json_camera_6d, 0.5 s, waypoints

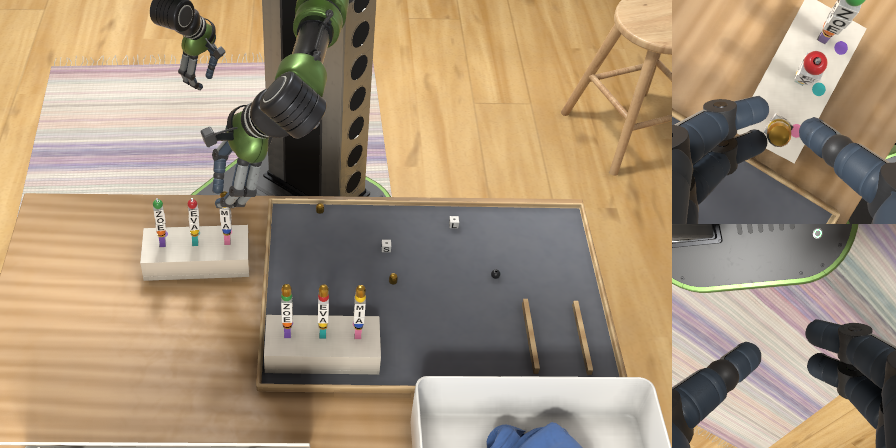R -320 -350 2322, -3 68 73, -62 56 -55, 27, tips 0 -23 145, 12 22 147, -12 22 147. L -183 -51 1574, -39 76 52, -46 -66 60, 19, tips 0 18 145, 12 -18 147, -12 -17 147. Base. Camera 2102, 2 -68 -73
{"right": {"position": [-0.320, -0.350, 2.322], "rotation": [0.781, 0.471, -0.410, -0.623, 0.560, -0.546], "gripper": 0.027, "thumb": [0.000, -0.023, 0.145], "index": [0.012, 0.022, 0.147], "middle": [-0.012, 0.022, 0.147]}, "left": {"position": [-0.183, -0.051, 1.574], "rotation": [-0.797, 0.003, -0.604, -0.458, -0.656, 0.601], "gripper": 0.019, "thumb": [0.000, 0.018, 0.145], "index": [0.012, -0.018, 0.147], "middle": [-0.012, -0.017, 0.147]}, "base": [0.000, 0.000, 0.000]}

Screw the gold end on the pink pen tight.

{"right": {"position": [-0.320, -0.351, 2.322], "rotation": [0.781, 0.471, -0.409, -0.623, 0.559, -0.546], "gripper": 0.027, "thumb": [0.000, -0.023, 0.146], "index": [0.012, 0.021, 0.147], "middle": [-0.012, 0.021, 0.147]}, "left": {"position": [-0.186, -0.051, 1.574], "rotation": [-0.390, 0.301, -0.870, -0.898, -0.333, 0.288], "gripper": 0.019, "thumb": [0.000, 0.018, 0.145], "index": [0.012, -0.018, 0.147], "middle": [-0.012, -0.017, 0.147]}, "base": [0.000, 0.000, 0.000]}
